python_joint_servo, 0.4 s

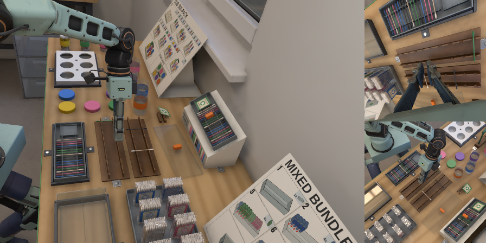R joints -144 -24 -104 113 -42 76 42, 412 95 64, 9 -32 -94, -26 91 -34, 11. Torso joints 135. Camera 480 -592 701, 13 77 -63, 98 -2 18
arm.servo_j([-2.520, -0.417, -1.807, 1.971, -0.735, 1.332, 0.727])
arm.gripper.move(0.011)
torso.move(0.135)

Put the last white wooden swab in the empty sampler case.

arm.servo_j([-2.672, -0.585, -1.953, 1.786, -0.873, 1.391, 0.704])
